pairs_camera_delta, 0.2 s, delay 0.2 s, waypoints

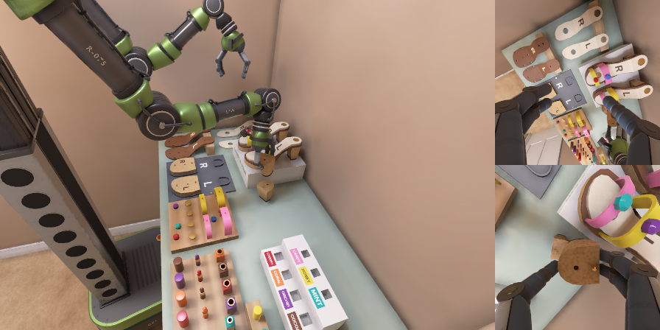R 67 -18 886, 18 64 75, 47 -72 50, 50, tips 0 -33 145, 12 35 147, -12 34 146. L -60 -375 951, -5 76 64, 97 18 -15, 74, tips 0 46 145, 12 -45 147, -12 -45 147. Base. Camera 1539, 5 -76 -64

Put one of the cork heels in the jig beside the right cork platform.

R: position x=-74 y=-10 z=-3 rotation rx=-9.3 ry=-36.3 rz=-27.1 grip=-15 thumb thumb_x=+0 thumb_y=+22 thumb_z=-6 index index_x=+0 index_y=-19 index_z=-4 middle middle_x=+0 middle_y=-18 middle_z=-4 | L: position x=+0 y=+0 z=+0 rotation rx=-0.4 ry=-0.1 rz=+0.3 grip=-1 thumb thumb_x=+0 thumb_y=+0 thumb_z=+0 index index_x=+0 index_y=+0 index_z=+0 middle middle_x=+0 middle_y=+0 middle_z=+0 | base forward=+0 left=+0 turn_left=+0.0
